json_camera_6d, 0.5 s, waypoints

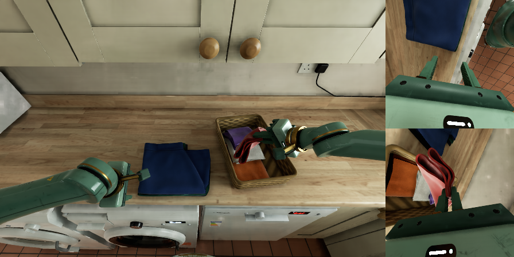R 229 30 560, -44 1 90, -57 -78 -27, 9. L -204 183 516, 0 38 93, 0 93 -38, 57. Base. Head 0 46. Camera 1583, 0 -70 -72
{"right": {"position": [0.229, 0.030, 0.560], "rotation": [-0.699, 0.626, -0.346, -0.567, -0.780, -0.266], "gripper": 0.009}, "left": {"position": [-0.204, 0.183, 0.516], "rotation": [1.000, -0.001, 0.002, 0.001, 0.925, -0.380], "gripper": 0.057}, "base": [0.000, 0.000, 0.000], "head": [0.001, 0.799]}

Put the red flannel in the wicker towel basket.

{"right": {"position": [0.223, 0.014, 0.606], "rotation": [-0.692, 0.653, -0.308, -0.579, -0.757, -0.304], "gripper": 0.005}, "left": {"position": [-0.204, 0.184, 0.516], "rotation": [1.000, -0.001, 0.002, 0.001, 0.925, -0.380], "gripper": 0.057}, "base": [0.000, 0.000, 0.000], "head": [0.001, 0.800]}
